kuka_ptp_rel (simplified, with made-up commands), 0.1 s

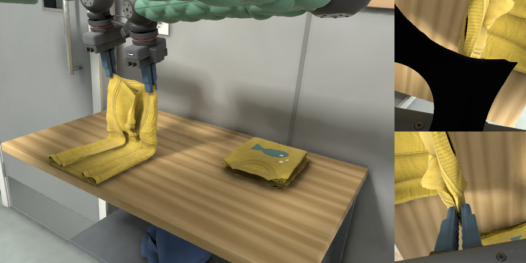R joints 88 33 -99 112 74 -80 -9, 717 -24 1022, 18 0 -98, 98 1 18, 6. L joints 100 41 -111 117 79 -71 -12, 715 125 1037, 18 0 -98, -98 0 -18, 4. Torso joints 782. Base. Camera -13 -658 1283, 78 51 -37, 56 -82 5

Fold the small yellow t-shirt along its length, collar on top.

R: PTP_REL {A1 -0.18, A2 0.14, A3 -0.21, A4 0.88, A5 -1.03, A6 0.02, A7 0.91}
R: GRIP(5.9)
L: PTP_REL {A1 -0.17, A2 0.30, A3 -0.15, A4 1.03, A5 -1.25, A6 0.12, A7 1.08}
L: GRIP(5.5)
